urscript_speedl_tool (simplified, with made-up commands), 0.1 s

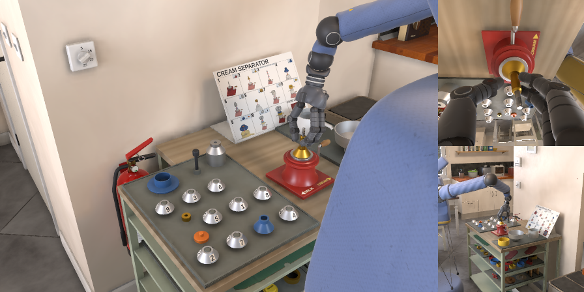R 256 684 1201, -20 95 -24, 58 -9 -81, 27, tips 0 -25 177, 15 24 178, -15 24 178. Base. Camera 849, -1 51 86, 100 3 0

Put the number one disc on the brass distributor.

speedl(in_tool([-0.013, -0.002, -0.060, 0.00, 0.00, 0.00]), a=5)
rq_move(210)
set_thumb([0.000, 0.000, 0.000])
set_index([0.000, 0.000, 0.000])
set_middle([0.000, 0.000, 0.000])
set_base([0.000, 0.000, 0.00])
